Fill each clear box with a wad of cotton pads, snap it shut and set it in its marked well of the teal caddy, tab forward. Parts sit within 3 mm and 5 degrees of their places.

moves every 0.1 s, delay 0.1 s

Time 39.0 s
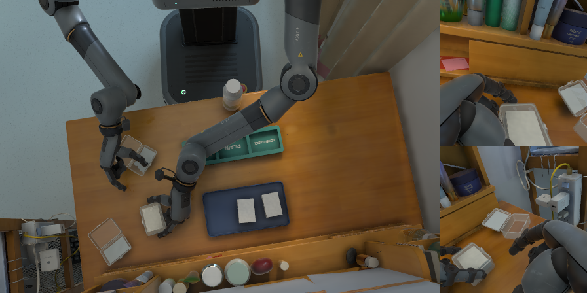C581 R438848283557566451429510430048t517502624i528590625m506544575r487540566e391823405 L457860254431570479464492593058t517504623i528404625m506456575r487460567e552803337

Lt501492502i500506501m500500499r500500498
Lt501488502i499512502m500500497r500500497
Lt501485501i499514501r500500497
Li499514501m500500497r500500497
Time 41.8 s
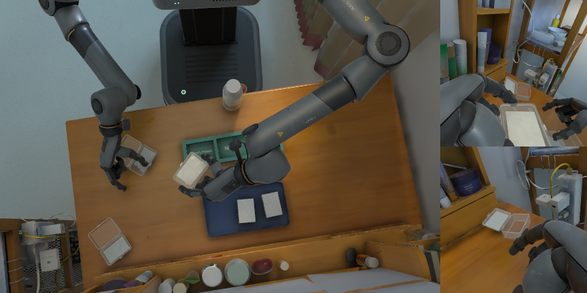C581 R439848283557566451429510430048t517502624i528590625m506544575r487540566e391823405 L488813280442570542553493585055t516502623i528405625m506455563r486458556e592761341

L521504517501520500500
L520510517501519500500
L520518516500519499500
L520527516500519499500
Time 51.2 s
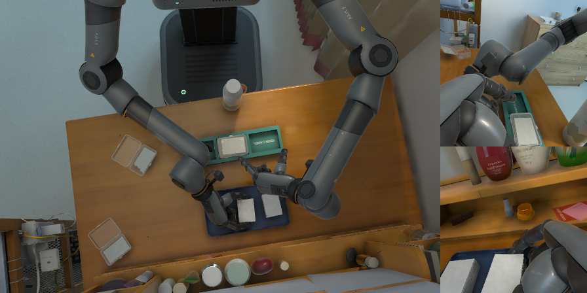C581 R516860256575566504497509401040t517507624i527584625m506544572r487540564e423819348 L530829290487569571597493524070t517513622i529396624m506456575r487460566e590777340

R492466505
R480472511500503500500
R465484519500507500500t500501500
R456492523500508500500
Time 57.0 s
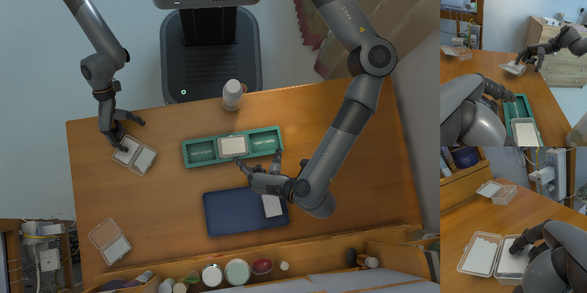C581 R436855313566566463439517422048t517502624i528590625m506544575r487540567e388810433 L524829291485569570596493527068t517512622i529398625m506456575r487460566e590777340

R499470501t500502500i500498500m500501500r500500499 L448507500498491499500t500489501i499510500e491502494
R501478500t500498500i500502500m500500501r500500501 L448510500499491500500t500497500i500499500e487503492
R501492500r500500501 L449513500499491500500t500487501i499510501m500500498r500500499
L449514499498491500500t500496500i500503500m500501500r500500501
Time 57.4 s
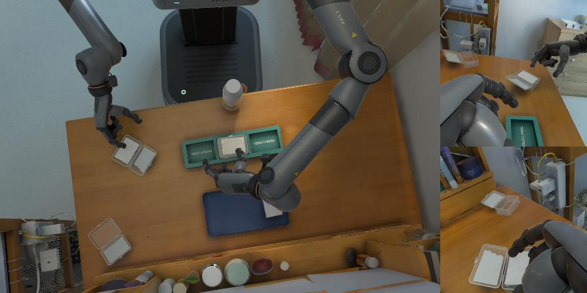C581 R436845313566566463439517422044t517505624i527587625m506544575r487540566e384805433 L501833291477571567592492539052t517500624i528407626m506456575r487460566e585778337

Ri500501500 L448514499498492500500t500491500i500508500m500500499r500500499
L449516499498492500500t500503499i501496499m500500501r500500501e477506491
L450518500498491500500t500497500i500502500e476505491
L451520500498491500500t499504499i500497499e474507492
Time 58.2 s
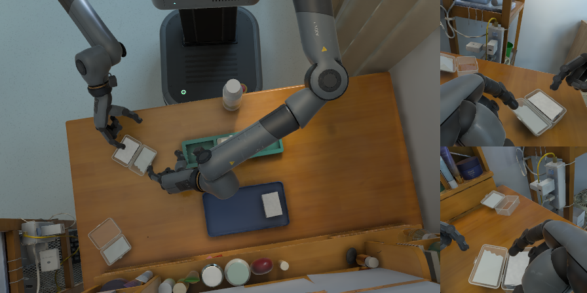C581 R436845313566565463439517422046t517504624i527589625m506544575r487540567e384805433 L463846290466573559582493557046t517497624i527411625m506456575r487460567e565785331

L501500500
hold
R498501499
R495503498501499501500e498499498
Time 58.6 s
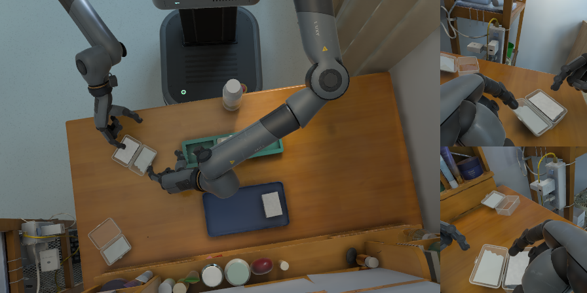C581 R436845313566566463439517422046t517504624i527589625m506544575r487540567e384805433 L463847290465573558582493557047t517497624i527411625m506456575r487460567e565785331

R491506498503497503500e499501498
R486509497504495504500e501503498
R482510496504494505500e502504497
R480510496504492505500e502505497
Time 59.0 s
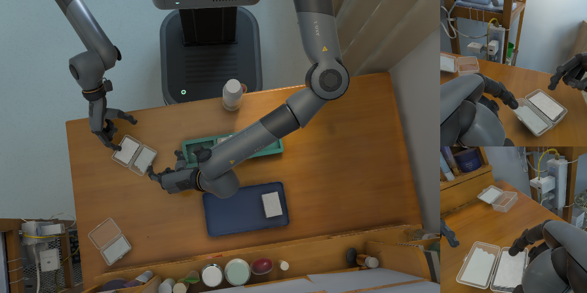C581 R431849312565570470443518420046t517504624i527589625m506544575r487540567e384805432 L463846290465573558582493557047t517497624i527411625m506456575r487460567e565785331

R480510497504490504500e502506496
R483507498503488503500e502506496
R485504499502487502500e502506495
R487500499500486500500e502506495
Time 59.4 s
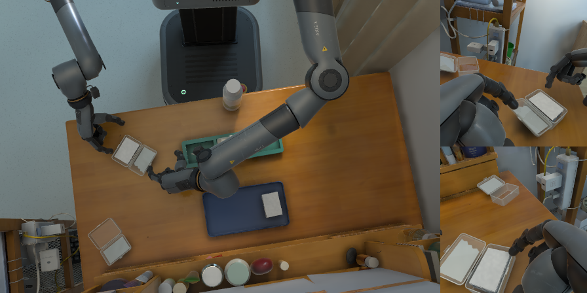C581 R423852312565574484456520413046t517504624i527589625m506544575r487540567e385808430 L463847290465573558582493557047t517497624i527411625m506456575r487460567e565785331

R490496500497485499500e502506496
R494493500495485498500e502505496
R496491500494487497500e502504496
R497490500494489497500e502504497
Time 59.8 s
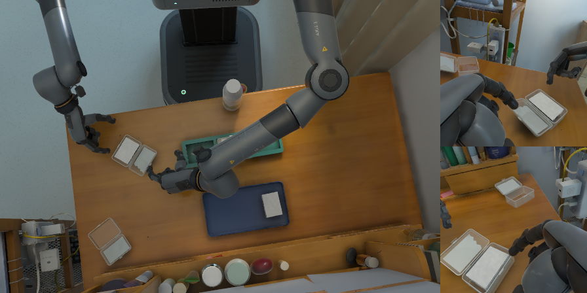C581 R419850312569572495476516404046t517504624i527589625m506544575r487540567e386810429 L463846290465573558582493557047t517497624i527411625m506456575r487460567e565785331

R499490500494491498500e501503497
R499493500496494499500e501502498
R500496500498497499500
R500498500
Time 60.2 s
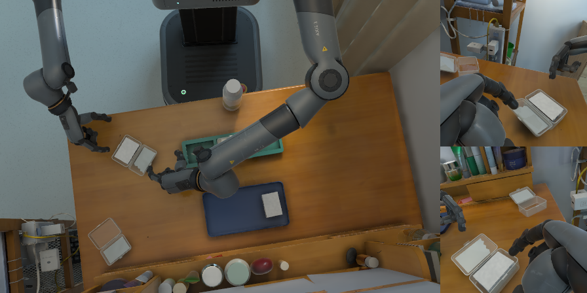C581 R419847312571570498488509401046t517504624i527589625m506544575r487540567e386812428 L463846290465573558582493557047t517497624i527411625m506456575r487460567e565785331

hold
hold
R505510499 L501515499
R509519498500501500500 L501530498
R507522498 L501534498
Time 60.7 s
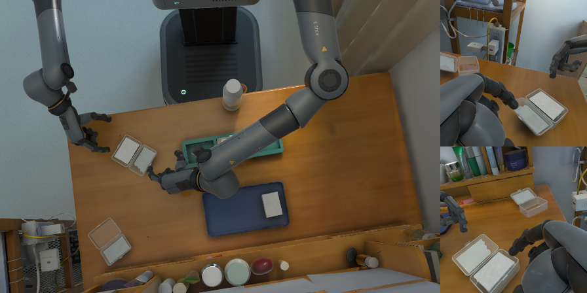C581 R420848312572570498488509401046t517504624i527589625m506544575r487540567e387812427 L463849290465573558582493557047t517497624i527411625m506456575r487460567e564786331

R504520499 L500529498
R501514500 L500517500500500500500
R500509501
R500505501 L500500500
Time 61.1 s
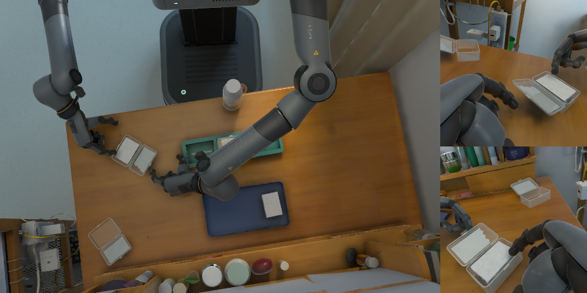C581 R422857311572570497487509401046t517504624i527589625m506544575r487540567e389815427 L464861290465573559582493557047t517497624i527411625m506456575r487460567e560793333

hold
hold
hold
hold
L495502509
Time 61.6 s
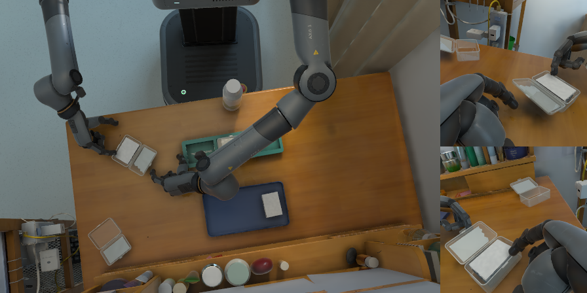C581 R422857311572570497487508401046t517504624i527589625m506544575r487540567e389815427 L463861290465573558582493557047t517497624i527411625m506456575r487460567e560793333

R500502500 L491502517e505497499
L493494513e506492498
L498484504e507488497
L498480502
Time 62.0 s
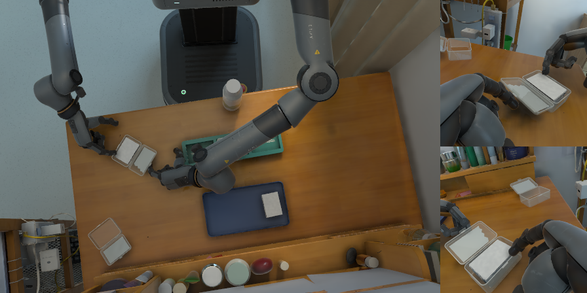C581 R422857311572570496487508401046t517504624i527589625m506544575r487540567e389815427 L461860295465573558582493557047t517497624i527411625m506456575r487460567e562792333

L495480504
Ri500500499 L491481506
L488483507
L486486508
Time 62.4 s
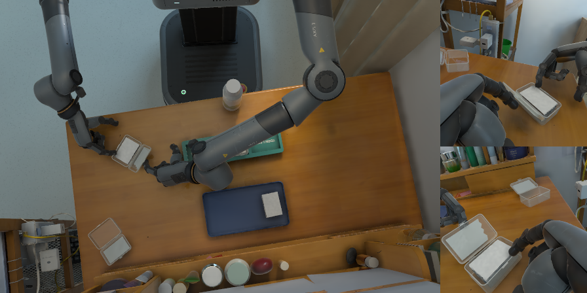C581 R422857311572570496487508401046t517504624i527589625m506544575r487540567e389815427 L459852296465573558582493557047t517497624i527411625m506456575r487460567e564787331

Ri500501500 L484489509
L483494510
L482497511
Ri500500501 L482501510e490495497
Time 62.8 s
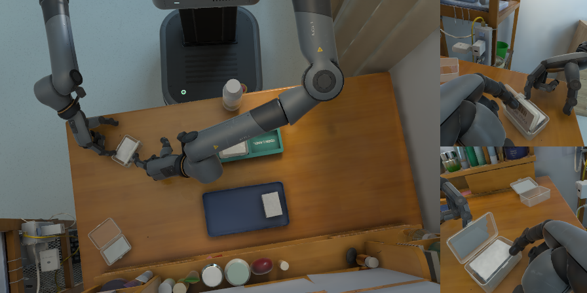C581 R422858311572570497487508401046t517504624i527589624m506544575r487540567e389815427 L452847300465573559582493557047t517497624i527411625m506456575r487460567e562784330

R499501501 L483505510
R493495503 L485507508
R484489505 L489509506
R474484507 L491510506
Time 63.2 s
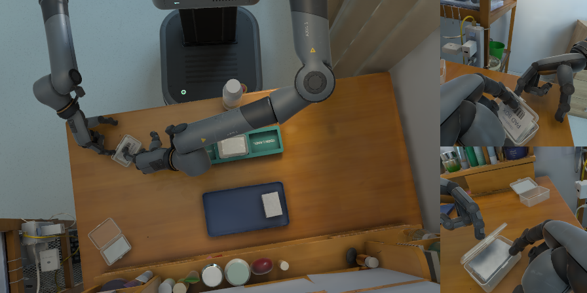C581 R420857312572570497487509401047t517504624i527589625m506544575r487540567e389815427 L445848305465573559582493557047t517497624i527411625m506456575r487460567e557783329

R468482509 L492510505
R470481509 L494511504
R476482507 L496512503
R487489504 L497511502
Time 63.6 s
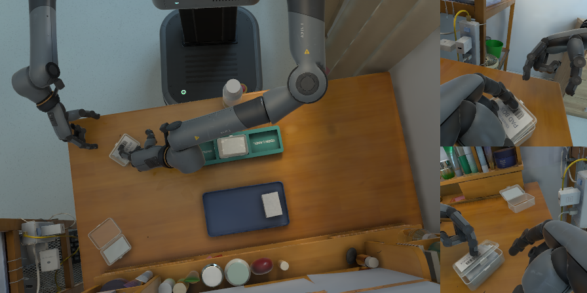C581 R408849316572570497487509401047t517504624i527589625m506544575r487540567e386810431 L442853307465573559582493557047t517497624i527411625m506456575r487460567e554786329

L499509501
hold
L500504500
hold
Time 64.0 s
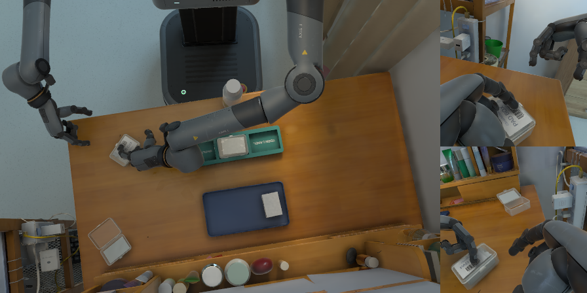C581 R405846317572570497487509401047t517504624i527589625m506544575r487540567e386809431 L441856307464573558582494557047t517497624i527411625m506456575r487460567e553788330

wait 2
Li500498501
hold
R499501499
hold
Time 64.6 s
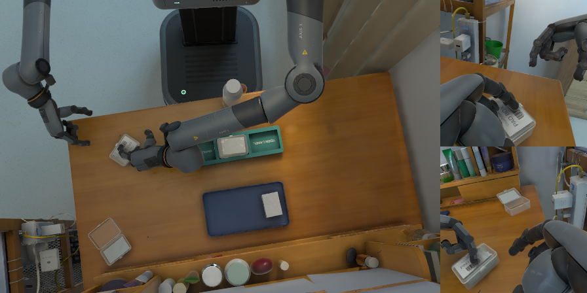C581 R405846317572570497487509401047t517504624i527589625m506544575r487540567e386809431 L441856307464573558582495557046t517497624i527412626m506456575r487460567e553788330

hold
R500500499 Li500497500
Li500497499
R504500497500504499500t500493500i501507500 L501492501
R513499494500512499500t500489500i501512500 L502470501e507475493
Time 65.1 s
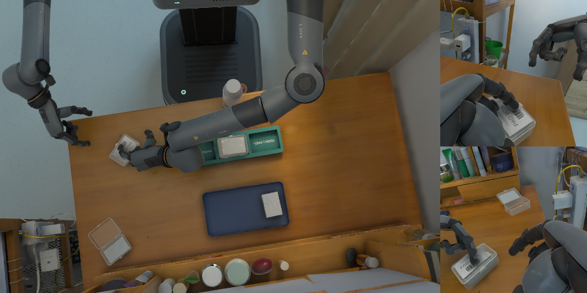C581 R405846316572570496486509401047t517503624i527590625m506544575r487540567e386809431 L441856307464573558582495557047t517497624i527411625m506456575r487460567e553788330

R520498493500517499500t500487498i501511499 L505451500500498499500i500499500e516459492
R523498493499518498500t500491498i501508498 L511446502500496500500i500501500e522458495
R523499493499519498500 L514446502501495501500i500502500e525457499
R522501492499519498500 L514448502501494501500e523458502
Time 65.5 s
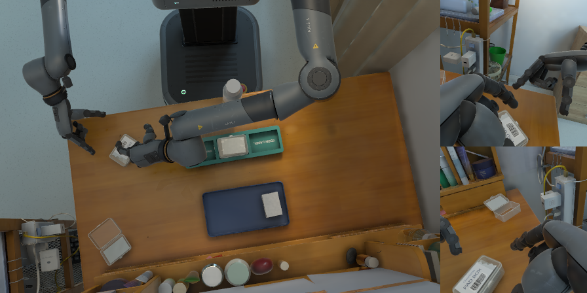C581 R413846313570568479463510408066t517489622i528600625m506544575r487540567e391811435 L444835307462573557579494561047t517497624i528410625m506456575r487460567e559774327

R521503491498519498500e547534504 L514450502501493500500e523460506
R522505491499519499500 L516449502501493500500e523461509
R518503493499515499500 L517449502501493501500e522463512
L516448502501494501500e520464514
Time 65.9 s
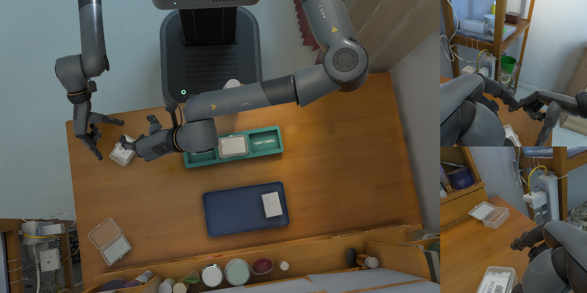C581 R422848308564566459439510421068t517488622i529601625m506544575r487540567e410825437 L450813308455572553572494569047t517497624i527411625m506456575r487460567e569755330

L516450502501493501500e520468516
L515450502501493501500e521470519
L517450502501493501500
L519450502501492501500
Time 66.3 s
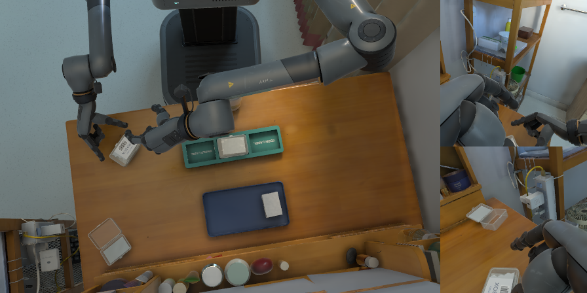C581 R423848307562565457437509423068t517488622i528601625m506544575r487540567e415827437 L456793308449571549565494576047t517497624i527411625m506456575r487460567e579740337

R501500500 L515461502501494501500
L507482502
L501497500500500500500
L499501499
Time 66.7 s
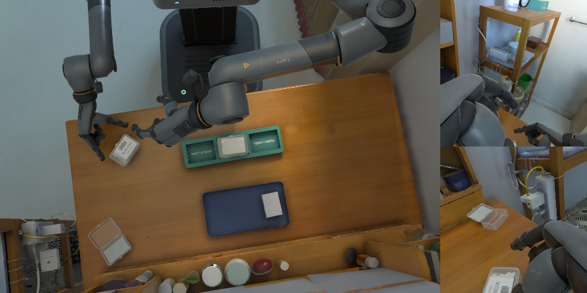C581 R424848308562565457437509423068t517488622i529601625m506544575r487540567e415827437 L462777309444570545558494581047t517497624i527411625m506456575r487460567e585733344

R500500500
hold
hold
hold
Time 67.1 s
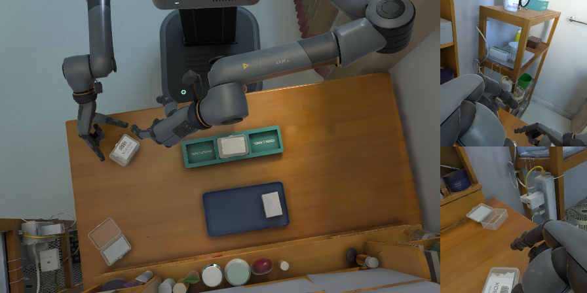C581 R423848308562565457437509423068t517488622i529601625m506544575r487540567e415827437 L462777308444570545559495581047t517497624i527411625m506456575r487460567e585733344

R500500501
hold
hold
hold
R507508495
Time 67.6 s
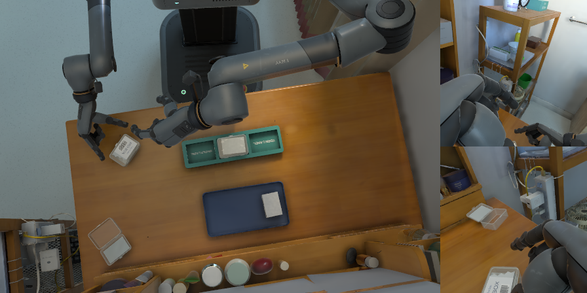C581 R424848308562565457437509423068t517488622i529601625m506544575r487540567e416827437 L462777308444570545559495581047t517497624i527411625m506456575r487460567e585733344

R513517491
R512521492
R507521496
R503517499
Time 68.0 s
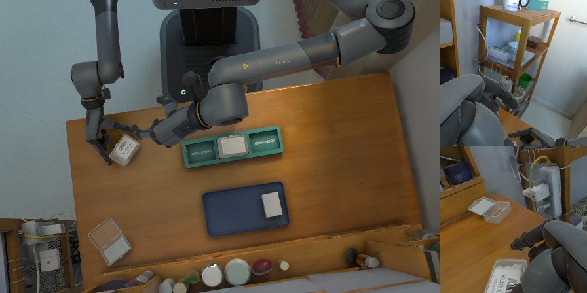C581 R428855305562565457437509423068t517488622i529601625m506544575r487540567e419830434 L462777308444570545559495581047t517497624i527411625m506456575r487460567e585733344

R500512500
R500506500
hold
hold
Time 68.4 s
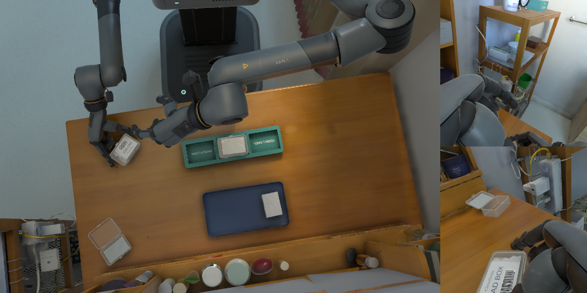C581 R428859305562565457437509423068t517488622i529601625m506544575r487540567e421830434 L462777308444570545559495581047t517497624i527411625m506456575r487460567e585733344

Rt500503501i500502500
Rt500510502i499496500
Rt500511501i499490500
Rt500506501i499492500
Rt500504501i500498501m500500499r500500499
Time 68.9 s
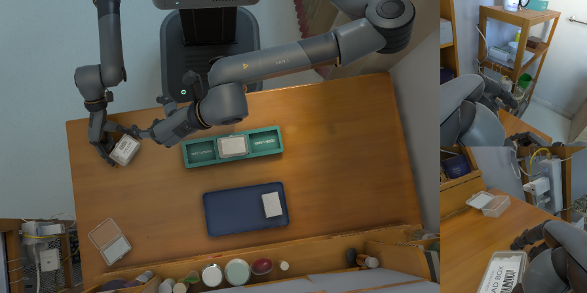C581 R428859305562565457437509423057t517496624i528596625m506544575r487540567e421831434 L462777308444570545559495581047t517497624i527411625m506456575r487460567e585733344

Rt501509502i500495502m500500497r500500497
Rt501514502i500490502
Rt500512501i499489501m500500497r500500497
Ri499489501m500500497r500500497
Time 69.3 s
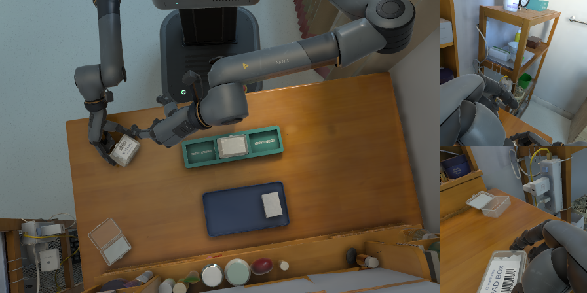C581 R428859305562565457437509423054t517499625i528595626m506544572r487540564e421831434 L462777308444570545559495581047t517497624i527411625m506456575r487460567e585733344

Rt501510501m500500497r500500497
Rm500500497r500500497
Rm500500497r500500497
R500494501
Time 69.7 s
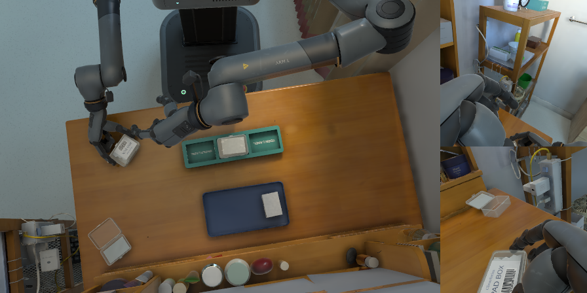C581 R428859305562565457437509423054t516499624i528594626m506544569r487540560e421831434 L462777308444570545559495581047t517497624i527411625m506456575r487460567e585733344

R500483501m500500497r500501498
R502472499500501500500
R505465496500503500500
R512471489501508500500m500501498r500501499e511510485
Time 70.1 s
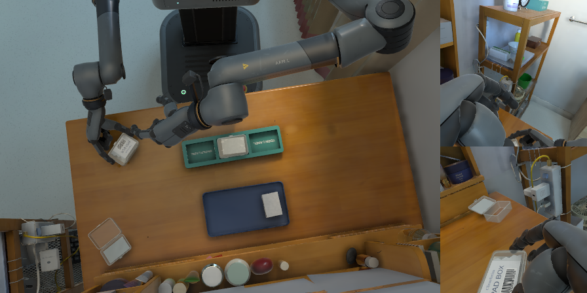C581 R428853305562565457436509423054t516499624i528594626m506544565r487541558e420831434 L462777308444570545559495581047t517497624i527411625m506456575r487460567e585733344

R521484482501514500500e519514479
R527494477500517500500e524515475
R529497476500518500500e523513472
R529499476500518500500e520511469
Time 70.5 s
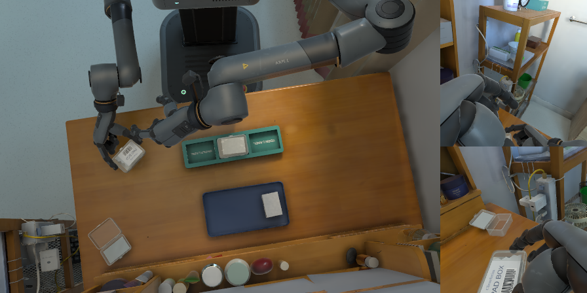C581 R436845297553566447424510436054t516499624i528594626m506545563r487542557e427836425 L462777308444570545559495581047t517497624i527411625m506456575r487460567e585733344

R529501476500519500500e516510466
R529503476499518500500e512508462
R530503475499518500500e510506458
R530504475500518500500e510503453
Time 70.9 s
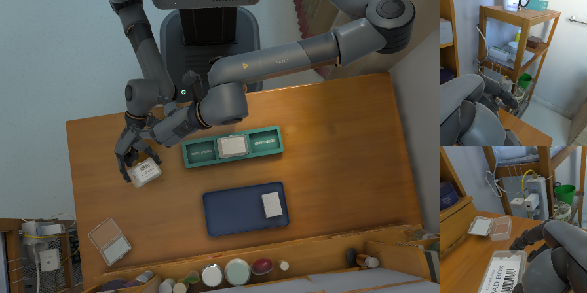C581 R448845286536566434409510460054t516499624i528594626m506545563r487542557e434840410 L462777308444570545559495581047t517497624i527411625m506456575r487460567e585733344

R529506476500518500500e511500450
R529508476500518500500e513496449
R529510476500518499500e516492448
R522507482500513499500e513492461
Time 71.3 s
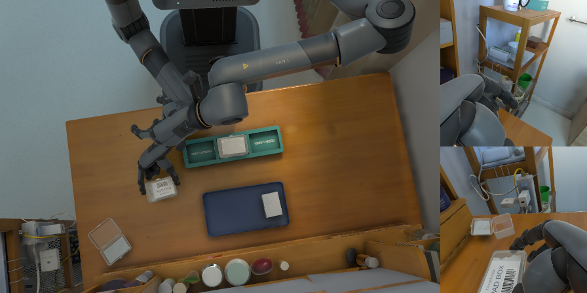C581 R460848274516566427401509487054t516499624i528594626m506545563r487542557e439840389 L462777308444570545559495581047t517497624i527411625m506456575r487460567e585733344

R510503492e506495482
R501500499501501500500
hold
hold
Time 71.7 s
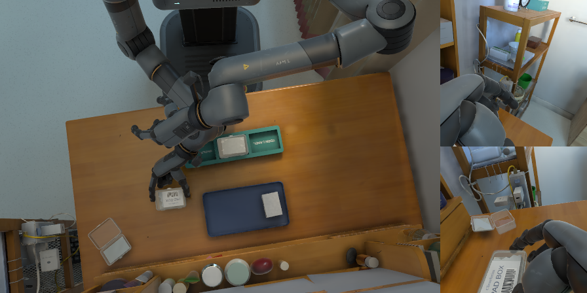C581 R465850269507566425400509499054t516499624i528594626m506545563r487542557e442838378 L462777308444570545559495581047t517497624i527411625m506456575r487460567e585733344

hold
R500517499499500500500e489500497
R500531499e485500497
R499525499499500500500
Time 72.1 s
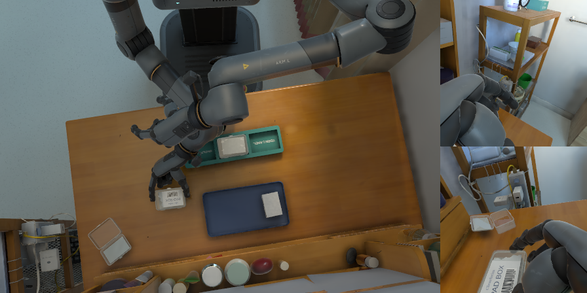C581 R465852269507566425400509499054t516499624i528594626m506545563r487542557e441838378 L462777308444570545559495581047t517497624i527411625m506456575r487460567e585733344

R500511499
R500504500
hold
hold
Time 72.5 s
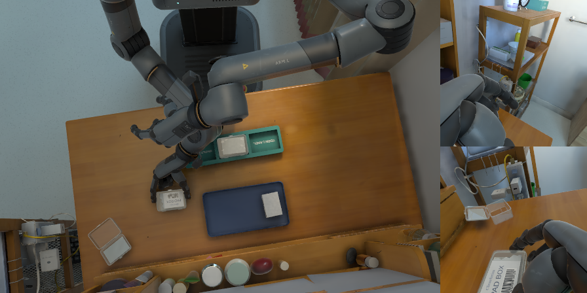C581 R465859269507565424400509499054t516499624i528594626m506545563r487542557e438838378 L462777308444570545559495581047t517497624i527411625m506456575r487460567e585733344

hold
Rt501505501i500495501
Rt500501500i500500501
Rt500499500i500501500
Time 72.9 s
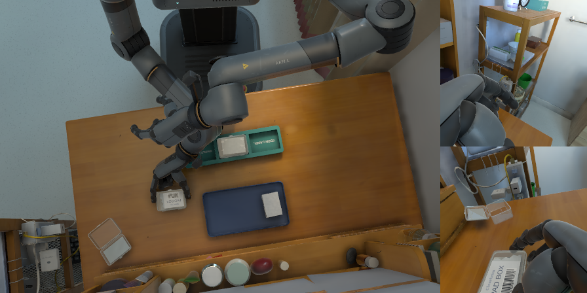C581 R465859269507565424400509499055t516499624i528595626m506545563r487542557e438838378 L462777308444570545559495581047t517497624i527411625m506456575r487460567e585733344

Rt500498500i500501500
Rt500498500i500501500
Rt500498500i500502500
Rt501493498i501506498m500499504r500499504
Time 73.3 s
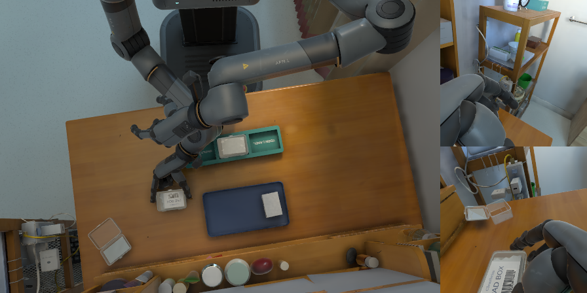C581 R465859269507565424400509499060t516496624i528598626m506545563r487542557e438838378 L462777308444570545559495581047t517497624i527411625m506456575r487460567e585733344

Ri501507498m500500506r500498506
Rt501494499m500500506r500498506
Ri500504499m500500506r500499505
Rm500500505r500500504
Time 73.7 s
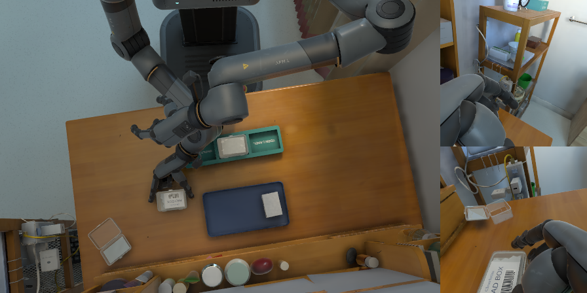C581 R465859269507565424400509499070t517488622i529604624m506544570r487540563e438838378 L462777308444570545559495581047t517497624i527411625m506456575r487460567e585733344

Rm500499504
hold
Rm500500501
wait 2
R500486500 Lt500499500
R498472500
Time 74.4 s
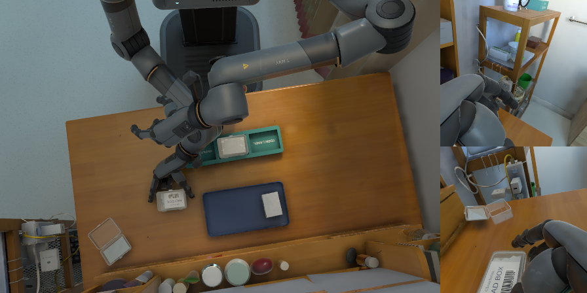C581 R465859269507565424400509499070t517488622i529605624m506544575r487540566e438838378 L462777308444570545559495581047t517497624i527411625m506456575r487460567e585733344

R493469498501496499500e490498495
R486474496502492498500e474497493
R478481493502488496500e467497497
R474488490503485495500e473499507 L500501498500498500500
